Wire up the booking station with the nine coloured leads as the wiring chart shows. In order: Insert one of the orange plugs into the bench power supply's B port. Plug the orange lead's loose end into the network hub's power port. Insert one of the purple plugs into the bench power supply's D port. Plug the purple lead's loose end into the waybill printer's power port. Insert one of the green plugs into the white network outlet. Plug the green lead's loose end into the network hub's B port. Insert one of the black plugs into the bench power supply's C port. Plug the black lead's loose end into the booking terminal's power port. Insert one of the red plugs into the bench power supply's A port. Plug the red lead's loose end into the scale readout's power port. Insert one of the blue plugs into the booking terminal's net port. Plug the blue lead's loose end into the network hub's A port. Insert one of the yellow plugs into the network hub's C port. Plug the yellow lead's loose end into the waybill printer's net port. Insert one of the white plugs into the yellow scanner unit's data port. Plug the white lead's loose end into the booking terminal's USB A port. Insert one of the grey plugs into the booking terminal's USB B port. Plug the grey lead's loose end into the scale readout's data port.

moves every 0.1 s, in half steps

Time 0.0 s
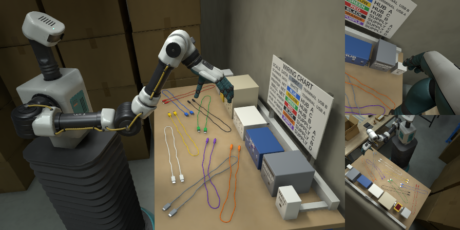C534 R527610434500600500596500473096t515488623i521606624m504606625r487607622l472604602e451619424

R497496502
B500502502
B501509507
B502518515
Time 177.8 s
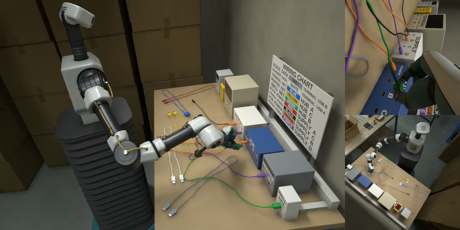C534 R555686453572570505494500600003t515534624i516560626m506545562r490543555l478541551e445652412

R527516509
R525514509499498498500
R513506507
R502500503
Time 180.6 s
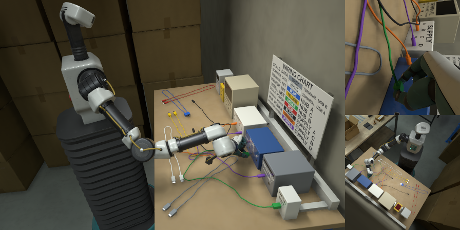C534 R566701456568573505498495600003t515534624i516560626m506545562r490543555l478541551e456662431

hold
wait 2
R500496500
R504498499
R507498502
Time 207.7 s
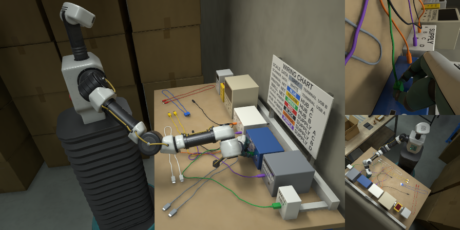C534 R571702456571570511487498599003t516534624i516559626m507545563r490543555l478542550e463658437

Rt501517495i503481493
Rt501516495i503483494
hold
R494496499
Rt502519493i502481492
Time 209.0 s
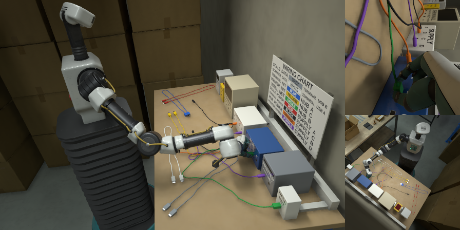C534 R570701456571570511487498599007t516531624i522561626m507545563r490543555l478542550e463658437

Rt501494500i502508500m500499502r500499502l500499501
Rt500494500i497508500m500499506r500497503l500499503
R497496502t499498500i497504500m500498507r500499505l501498506
Ri495500499m499499507r500499504l501499504
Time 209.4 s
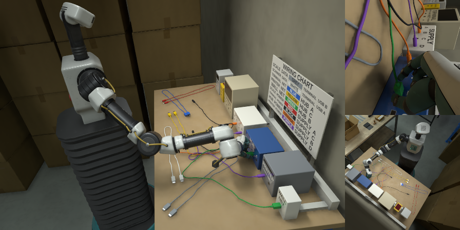C534 R570702456571570511487498599014t516526624i519568626m507543569r490541559l478540555e463658437

Rm499500505r500500507
Ri497499499m500501504l501498503
Ri498500500
Rr500500502
Rl500500501
hold
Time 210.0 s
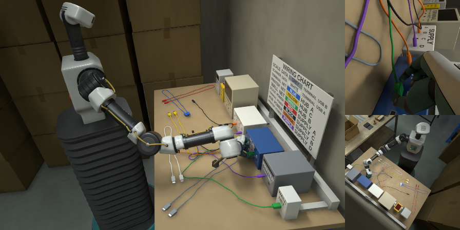C534 R570702456571570511487498599014t515527624i515567625m507544574r490540566l479538559e463658437

Rl500501501
hold
R498496501
hold
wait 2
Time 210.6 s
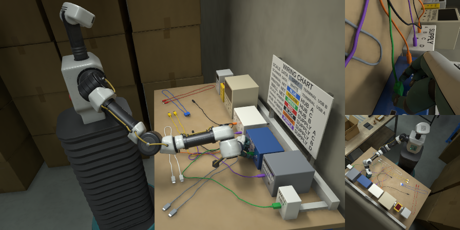C534 R570702456571570511487498599014t515527624i515567625m507544574r490540566l479539559e463658437

R490476500t500504500i500496500
R482456504
R472446520t500504500i500495500
R466448545t499503500i500495500
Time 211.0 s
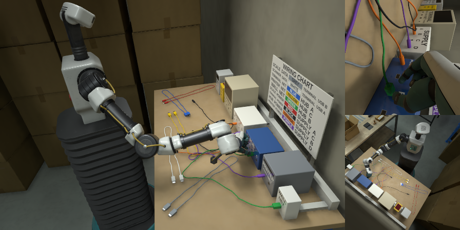C534 R568697457571570510487498599009t515530624i515564625m507544574r490540566l479539559e459659433

R471462576498502501500t499503500i500495500
R483476601500504503500t500503500i501495500
R490490616t500504500i500496500
R495492616500502503500t500504500i500497500
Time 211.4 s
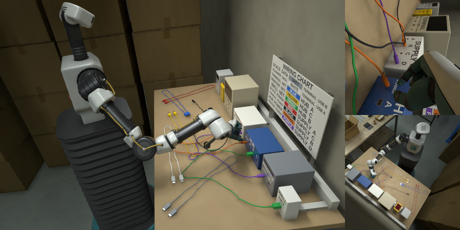C534 R564690476570571509489498599001t515534624i516557626m507544574r490540566l479539559e457666440

R494494615498502504500t500504500
R495494613498504504500t501503499i501495498r500500499
R495494606498504504500t500501500i500499500r500499500
R499494595498506504500i500501500r500499500
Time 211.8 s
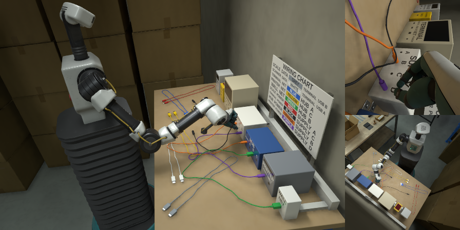C534 R563690495568573507491499600000t515538624i516554625m507544574r490540566l479539559e459672460

R504492576498508507500r500500501
R507494553496508508500
R505494529r500501500
hold
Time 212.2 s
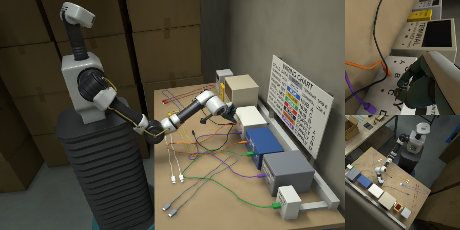C534 R565690510565576502496500600000t515537624i516556625m507544574r490540567l479539559e461671473

hold
R497494500500500500500
hold
hold
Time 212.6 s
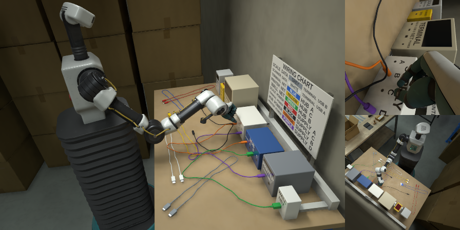C534 R565690509565576502496500600000t515537624i516556625m507544574r490540566l479539559e462671473

R504522502
R511544501
R508550501501502502500
R504538502
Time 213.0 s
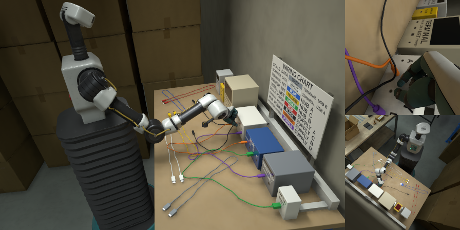C534 R567697510564577502497500600000t515537624i516556625m507544574r490541566l479539559e462670474

R498526501
R496514501
R490504500
R482500499
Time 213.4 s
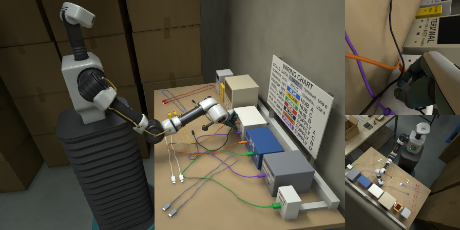C534 R566701510564577502497500600000t515537624i516556625m507544574r490541566l479539559e461671474

R469498496
R458498495
R452498494
R451498496
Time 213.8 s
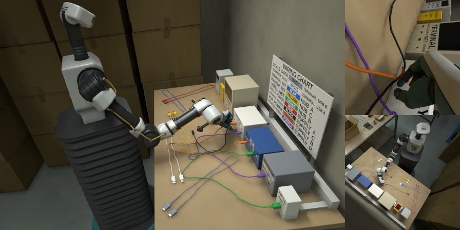C534 R559702509564577502497500600000t515537624i516556625m507544574r490541566l479539559e455676471

R451498496
R453498496
R462498497
R470496498
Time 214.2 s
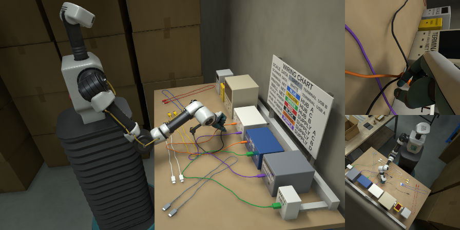C534 R550702508564577502497500600000t515537624i516556625m507544574r490541566l479539559e447681468

R483488501
R493476501i500500501
R498452501
R498436501
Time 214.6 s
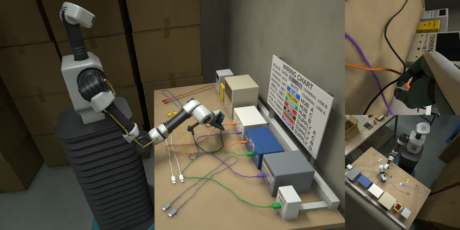C534 R549698507564577502497500600000t515537624i516556626m507544574r490541566l479539559e447681467

R498438501
R498452501i500500499
R498472501
hold
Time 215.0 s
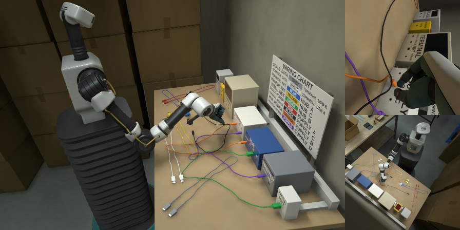C534 R549688508564577502497500600000t515537624i516555625m507544574r490541566l479539559e450679467

hold
hold
hold
hold
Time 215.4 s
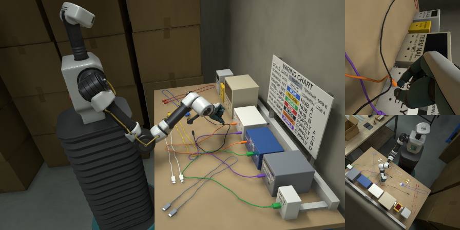C534 R549688508564577502497500600000t515537624i516556625m507544574r490541566l479539559e450679467

Rt500495501i499507502
Rt499480503i498524503
Rt500463502i499536502
Rt500459498i499538497
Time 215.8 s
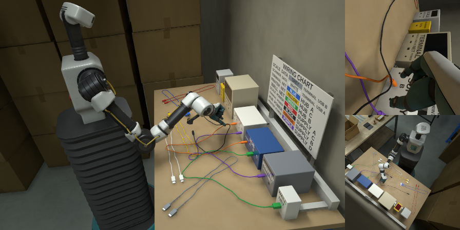C534 R549688508564577502497500600039t515511628i514586628m507544574r490541566l479539559e450679467

Rt501470496i501527495
Rt501484496
Rt500493498
hold
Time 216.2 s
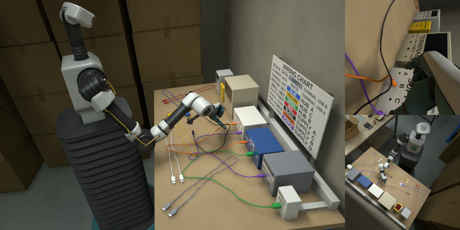C534 R549688508564577502497500600069t515489623i515602625m507544574r490541566l479539559e450679467

Rt500503501i500498501
R492498499500506503500t500516501i500488501
R483498495501514507500i500489500
R475500491501524514500t500512498i500490496
R468500489501532520500t500508493i500492488
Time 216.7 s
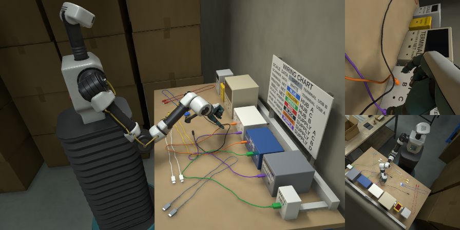C534 R547689507561579498503499600049t515503624i515590626m507544574r490541566l479539559e448680468

R463502486503540523500t500511485i500489482
R459502484506544526500t501510485i501490486
R457504481508548529500t501510489i501490493
R458502480510548528500t501511495i501490499
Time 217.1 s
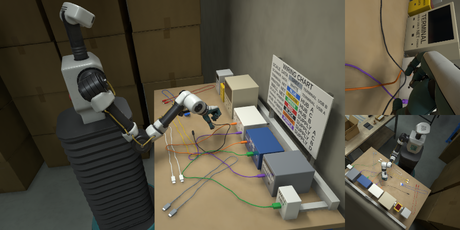C534 R538690502541590485536499593028t516516608i516575608m507544574r490541566l479539559e444682472

R458504480513546526500t501507498i501495500
R458506480514546524500t500503499i500495500
R458504480516548523500i500497500
R457504478517548522500
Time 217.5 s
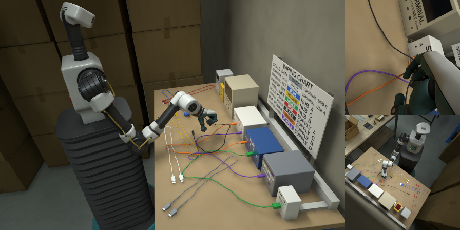C534 R529692498519597485564499577017t517523606i517568608m507544574r490541566l479539559e439684471

R459504477519546521500t500503500
R457506475522546518500t501504500i500499500
R456506476524546517500t501503500
R456506476524546514500i501496498m500500499r500500499
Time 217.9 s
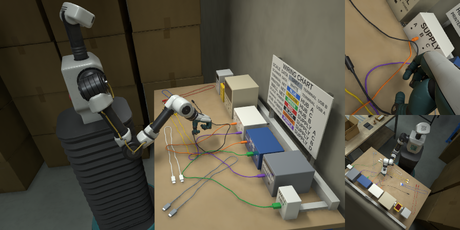C534 R521694494505600494583499555014t517526606i517566608m507544574r490541566l479539559e433686464

R456506476526546513500t500499500i500499500m499500500r500499500
R456506476526546510500t500504499i501496499m500500499r500500499l500500499
R455506475527548509500t500501500i500502501m500500501r500500501l500500501
R455506475528548506500
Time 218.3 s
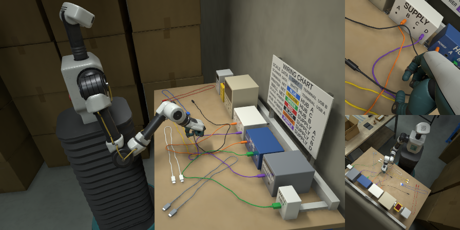C534 R511696489497599515598499521010t517529606i518563607m506544573r490540566l479539559e422687453

R454506478528544503500l500500501
R458506480525540503500
R466504483520532499500r500500499
R476504489514524499500
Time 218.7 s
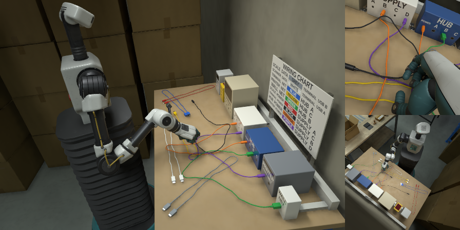C534 R503697484503595532600500493012t517528606i518566608m506544574r490540567l478539560e409685441

R485502494510514500500
hold
R500498503500502500500
hold
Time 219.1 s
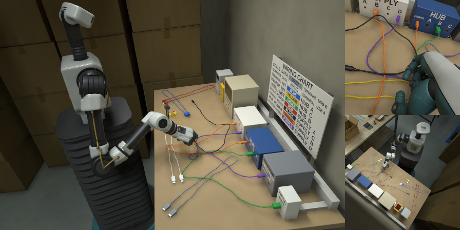C534 R501697484505593536599500486012t517528606i518566608m506544574r490540566l478539560e406684438

hold
B500500502
B500500514
B500500532
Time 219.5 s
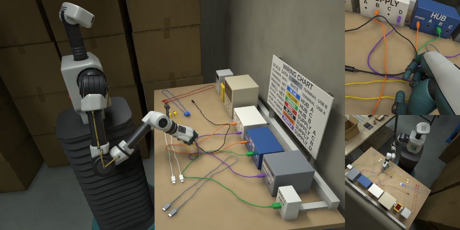C534 R501697485505593536599500488012t517528606i518566608m506544574r490540566l478539560e407684439

B500500548
B500500558
B500500558
B500500550
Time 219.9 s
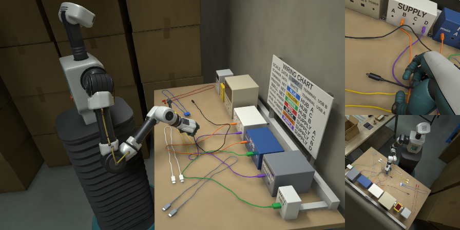C534 R504697503499593536600500503012t517528606i518566608m506544574r490540566l478539560e418684443

B500500535
hold
hold
hold
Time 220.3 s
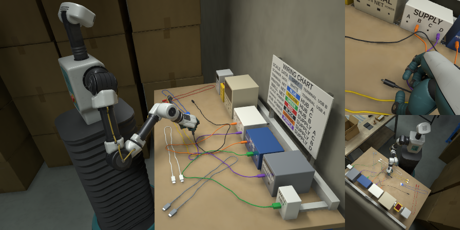C534 R505697510497593536600500509012t517528606i518566608m506544574r490540566l478539560e422684445

R498498501
hold
hold
R502500503
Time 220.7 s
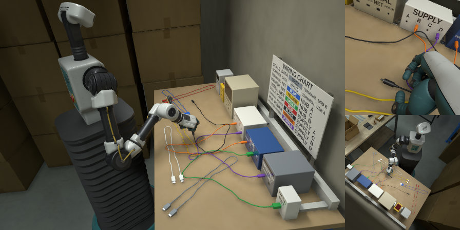C534 R505698510497593536600500509012t517528606i518566608m506544574r490540566l478539560e422684445

R511506504
R521512504
R527516504
R525516506
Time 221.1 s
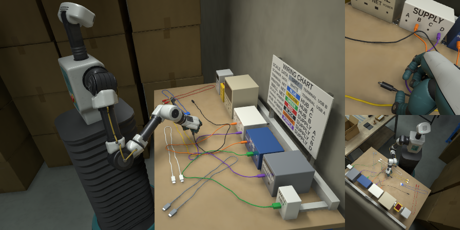C534 R509700510497593536600500509012t517528606i518566608m506544574r490540566l478539560e424684445

R517510505
hold
hold
hold
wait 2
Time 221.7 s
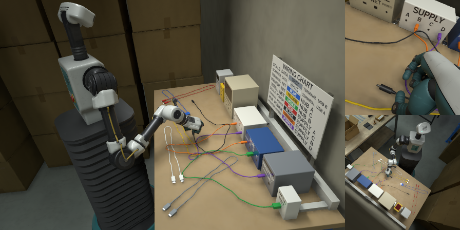C534 R510702511497593536600500509012t517528606i518566608m506544574r490540566l478539560e425684446

R501500504
hold
hold
hold
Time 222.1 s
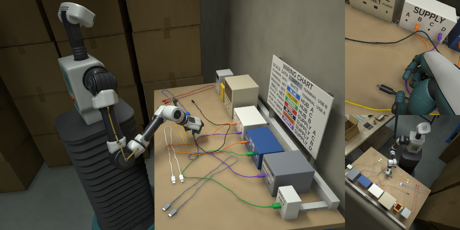C534 R511702511497593536600500509012t517528606i518566608m506544574r490540566l478539560e425684447

R499510511500502500500
R496526521500504500500
R495542529500504500500
R494548531500504500500
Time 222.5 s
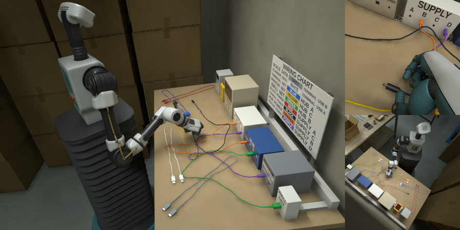C534 R510708515498593536600500507012t517528606i518566608m506544574r490540566l478539560e421687455

R495542522500504500500
R497530512
R500518503
R500510500
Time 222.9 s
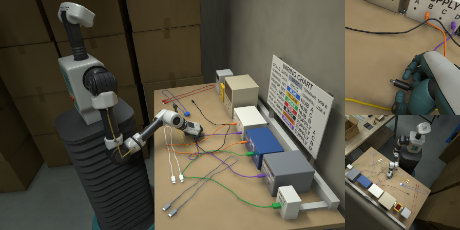C534 R510714517498593536600500505012t518528606i518566608m506544574r490540566l478539560e417689462

hold
hold
Rt499503500i500497500
Rt499505500i500495500
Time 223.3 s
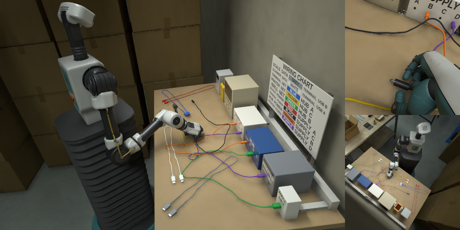C534 R510714517498593536600500505011t518528606i518565608m506544574r490540566l478539560e417689461

hold
Ri500495500
Ri501495500
Rt500503500i501495500
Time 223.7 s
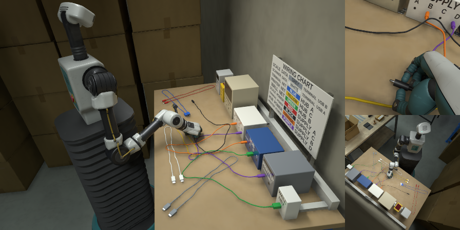C534 R510714517498593536600500505004t518532606i518559608m506544574r490540566l478539560e417689461

Rt500498500i501495500
Rt499500500i500499500
Rt500505498i501495497m500500498r500500499l501500498
Rt500510496i501492495m500500497r500500497l501500497
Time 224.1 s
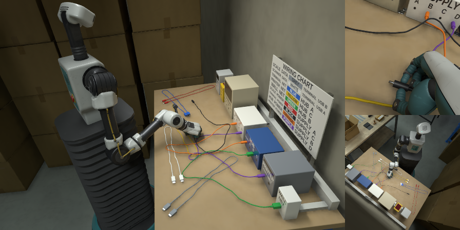C534 R510714517498593536600500505002t518533606i519556607m506544573r490540565l479539559e417689461

Rt501512495i502489494m500500497
Rt501511495m500500497r500500497l501500497
Rt501511495m500500497r500500497
Ri500489494m500500497l501500498
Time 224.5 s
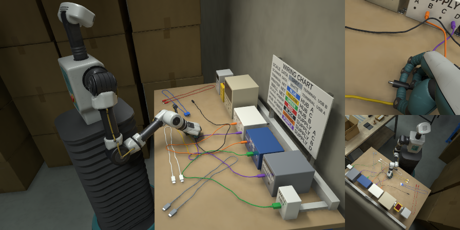C534 R510714517498593536600500505001t518534606i522556608m507544569r490540561l479539556e417689461

Rt501511495m500500497r500500497l500500498
hold
R500494503t501511495m500500497r500500497l500500498
R500482503
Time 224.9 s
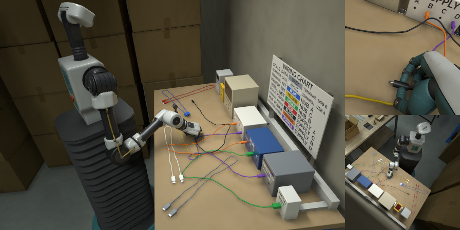C534 R510714517498593536600500505001t518534606i520556608m507544566r491540559l479539553e417689461

R504464502500504500500m500500497r499501498l500501498
R510444500500512500500t501507497i500492496m500500497
R520436497498524501500t500505498i499494497m500501498
R533442494498540504500i500494497r500501499l500501499
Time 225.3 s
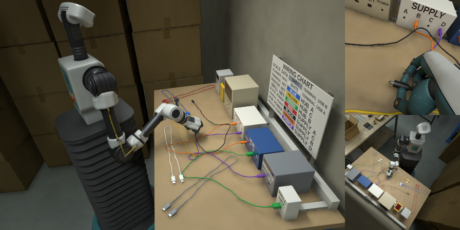C534 R513703516502593536600501494001t517534606i518556608m507544563r490541557l479540552e420690464

R545454492498552504500t501506497i501493496
R549464491500556503500t501508496i502491495r500502499l500501499
R549470491498556501500t501509495i502490494
R545470490497552502500t501510495i502489494l500501500
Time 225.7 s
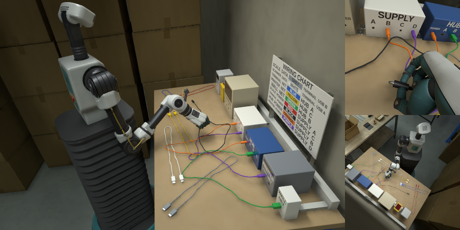C534 R523697514513594533590503456001t517534606i519556608m507545563r490542556l478541551e428690478

R536466494498544504500t501511494i502488493
R523462497500528503500t501512494
R510464500500514500500t501511495
R502476499t501507497i502492496m500500499r500501499
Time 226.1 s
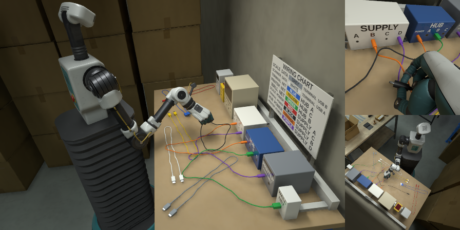C534 R528690513517594530581504441001t517534606i519556608m507545563r490543556l478542551e436688486

Rt501505498i501494497
hold
hold
R498498501
